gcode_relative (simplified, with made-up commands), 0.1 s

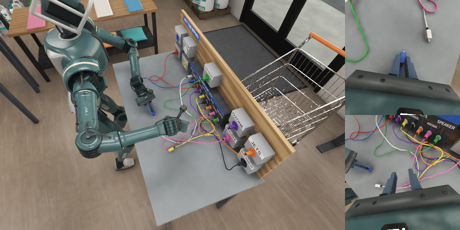R 414 -443 1011, 42 49 -76, 76 -65 0, 32. L 322 -224 857, 21 -61 -77, -95 -32 0, 14. Base. Camera 190 -927 1824, 20 54 -82, 94 -35 1

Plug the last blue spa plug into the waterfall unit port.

T1 G91 G1 X-0.3 Y-0.1 Z-1.1 A0.0 B0.0 C-2.0 S41.9
T2 G91 G1 X0.4 Y1.0 Z4.9 A0.0 B0.0 C0.0 S0.0
